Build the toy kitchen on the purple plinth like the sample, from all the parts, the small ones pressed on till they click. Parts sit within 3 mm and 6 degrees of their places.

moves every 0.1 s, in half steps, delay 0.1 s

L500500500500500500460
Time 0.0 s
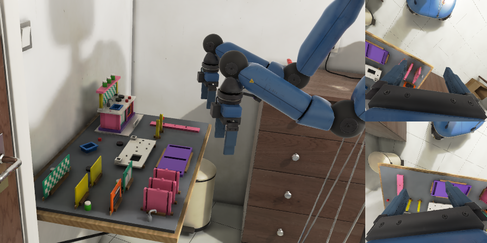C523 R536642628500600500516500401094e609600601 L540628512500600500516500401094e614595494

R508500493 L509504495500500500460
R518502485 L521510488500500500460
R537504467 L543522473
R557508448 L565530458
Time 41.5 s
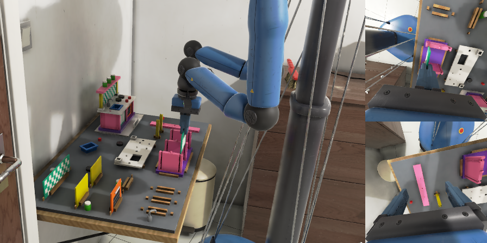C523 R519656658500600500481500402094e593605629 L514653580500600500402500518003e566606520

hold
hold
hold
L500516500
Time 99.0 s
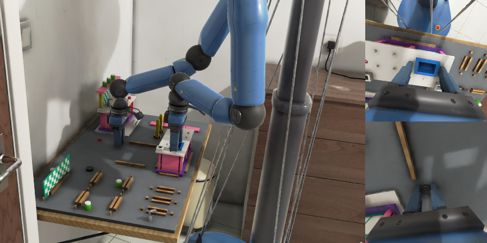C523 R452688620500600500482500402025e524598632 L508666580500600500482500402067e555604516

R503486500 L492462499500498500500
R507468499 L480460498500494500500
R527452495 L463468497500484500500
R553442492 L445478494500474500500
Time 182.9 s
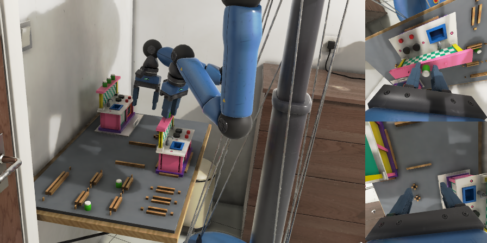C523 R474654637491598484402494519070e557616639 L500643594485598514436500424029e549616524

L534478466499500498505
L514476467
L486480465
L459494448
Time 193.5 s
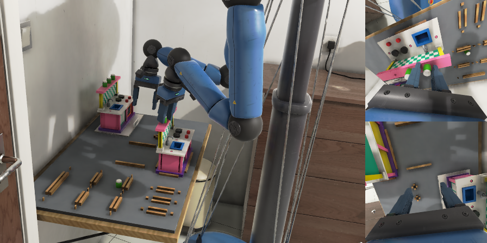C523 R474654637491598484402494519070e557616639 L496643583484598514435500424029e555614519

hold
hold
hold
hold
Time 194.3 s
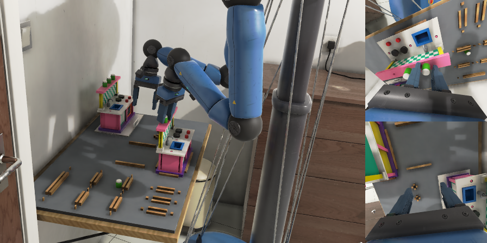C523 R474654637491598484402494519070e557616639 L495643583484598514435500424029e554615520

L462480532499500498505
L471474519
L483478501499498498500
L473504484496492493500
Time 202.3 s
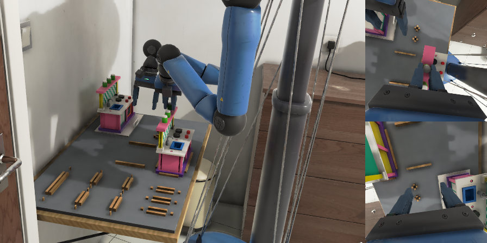C523 R474654637491598484402494519070e557616639 L500640607506593537598500483018e545616530

L504508499500502500500
L502506499
L500508500
L500510500
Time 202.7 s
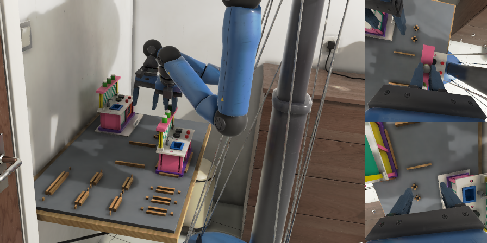C523 R474654637491598484402494519070e557616639 L501641607506593537598500482018e546616529

hold
hold
L502512499
L502520499
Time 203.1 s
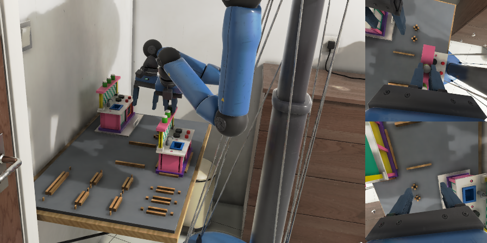C523 R474654637491598484402494519070e557616639 L501642607506593537598501482018e546616529

L502526496
L502532496
L502532496
hold
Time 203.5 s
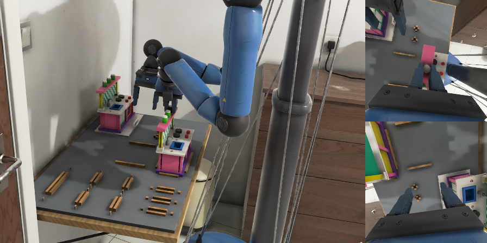C523 R475654637490598484402493519070e557616639 L501643607505592539598502482018e547616528

L500520497
L500510500
hold
L500508500
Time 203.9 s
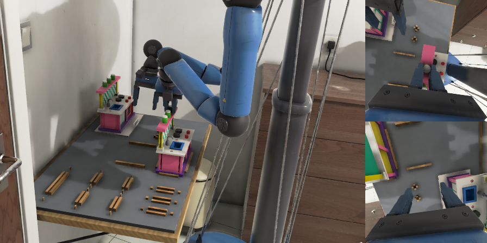C523 R474654637491598484402494519070e557616639 L501643607506592538598501482018e547616528

hold
hold
L500500500500500500500
hold
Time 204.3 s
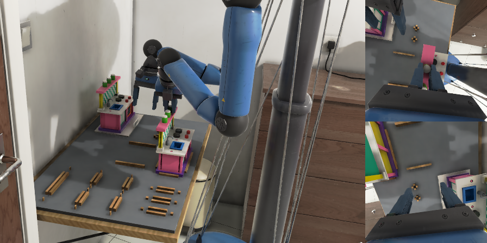C523 R474654637490598484402494519070e557616639 L501643607506592538598501482018e547616528

hold
hold
hold
L500500500500500500511
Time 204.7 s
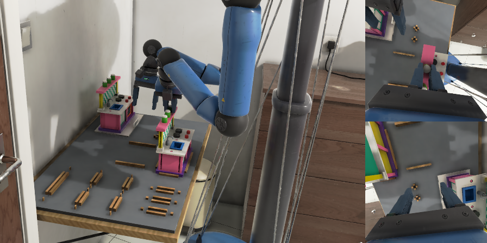C523 R474654637491598484402494519070e557616639 L501643607506592538598501482018e547616528

hold
hold
hold
hold
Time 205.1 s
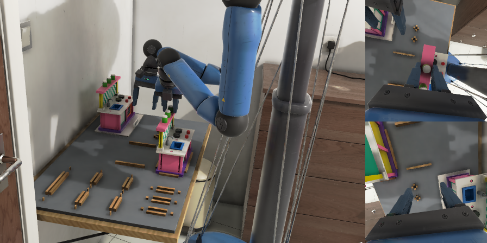C523 R474654637491598484402494519070e557616639 L501643607506592538598501482029e547616528

hold
L502488499497500500500
L502472499497500500540
L498454494
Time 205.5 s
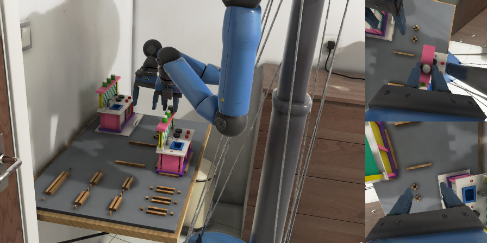C523 R474654637491598484402494519070e557616639 L501641607506593537598500482029e546616529

L494446487500498500500
L486458475500490500500
L478480458499482498500
L467498433499472498500
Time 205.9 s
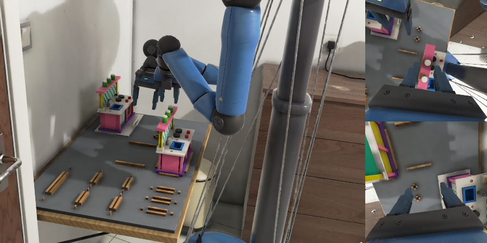C523 R474654637491598484402494519070e557616639 L499632603505593537599500487048e544616531

L456508411500466500500
L451512402500464500500
L450514401498464501500
L450514401498462501500
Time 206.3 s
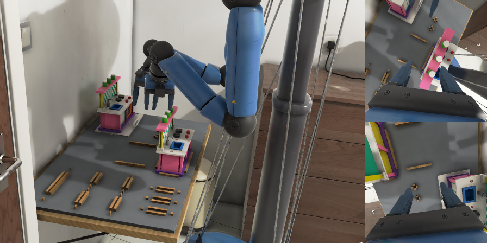C523 R474654637491598484402494519070e557616639 L489633584496593538599499512069e552616527

L450512404498462501500
L452512407498464501500
L455512413498468501500
L467510433498476501500
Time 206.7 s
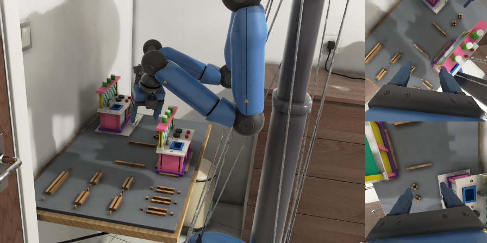C523 R474654637491598484402494519070e557616639 L479636563486593535592499539069e558615529

L477506457498484501500
L486504475498490501500
L492502488
L498500494498498501500
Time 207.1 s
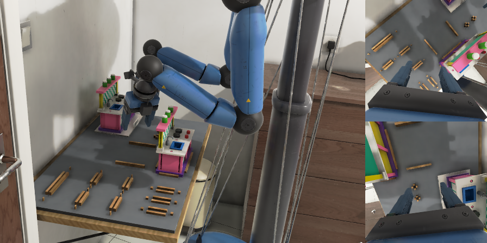C523 R474654637491598484402494519070e557616639 L474637554482593533587500549069e558615532

L497500497500498500500
L499500498
L499500498
hold
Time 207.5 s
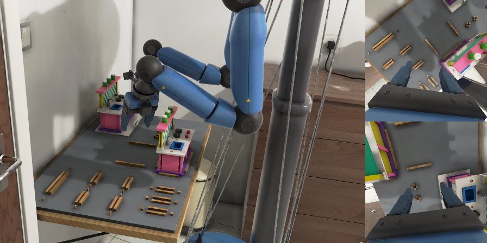C523 R474654637491598484402494519070e557616639 L474637554481593533587500549069e558615532

hold
hold
hold
hold
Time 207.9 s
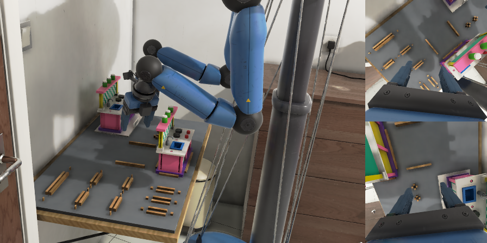C523 R474654637491598484402494519070e557616639 L474637553481593533587500549069e558615532

hold
hold
hold
hold
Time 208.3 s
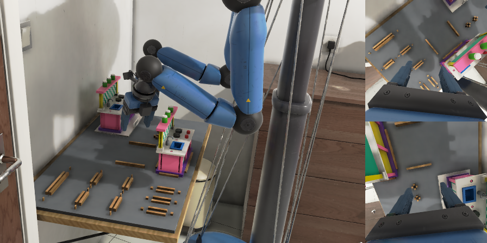C523 R474654637491598484402494519070e557616639 L474637553481593533587500549069e558615532

done
